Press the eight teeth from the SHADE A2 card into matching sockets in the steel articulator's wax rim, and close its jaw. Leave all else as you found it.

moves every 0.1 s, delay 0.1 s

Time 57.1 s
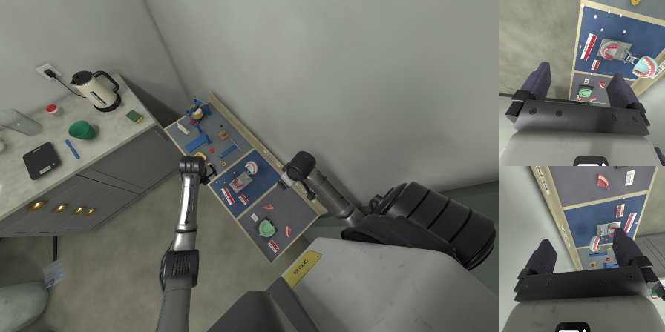C569 R543672299500600500424500435094e601650247 L449686304500600500576500565094e450641222

hold
R500503500 L500503500
R500509500e500509500 L500509500e500509500
R500517500e500518500 L500517500e500518500
R500524500e500523500 L500524500e500523500
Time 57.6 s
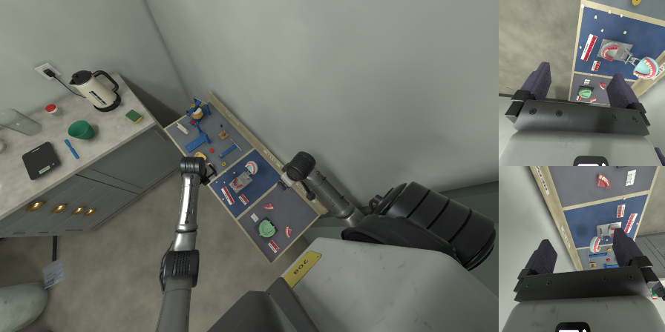C569 R543674299500600500424500435094e601650246 L449688304500600500576500565094e450641222

R500526500e501522499 L500526500e501522500
R500525500e501521499 L500524500e501522500
R500523499e500521499 L500522500e500521500
R500519500e500521500 L500519500e499521500
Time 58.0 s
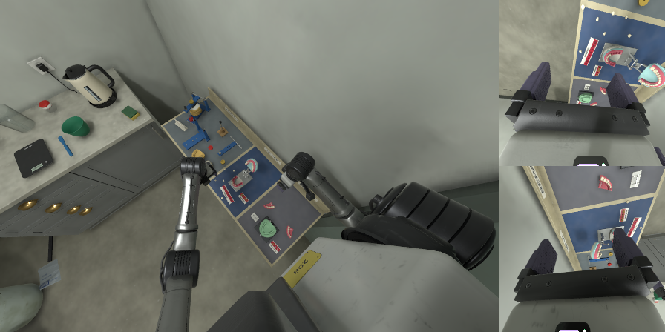C569 R545680296500600500424500436094e603654243 L450693301500600500577500564094e451645220

R500513500e499522502 L500514500e499520500
hold
hold
hold
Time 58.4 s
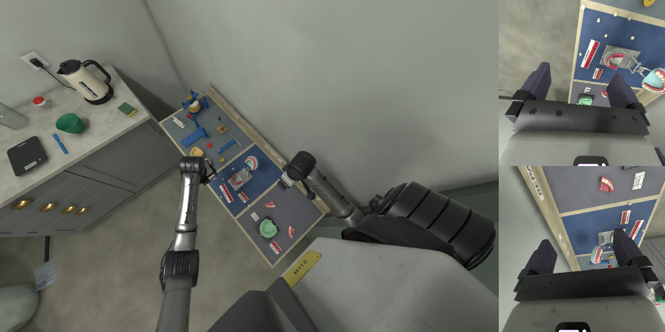C570 R540680297500600500424500435094e598658245 L446693302500600500576500565094e447649220

hold
hold
R503502496 L503500496499503499500
R506503490 L506500491498506499500
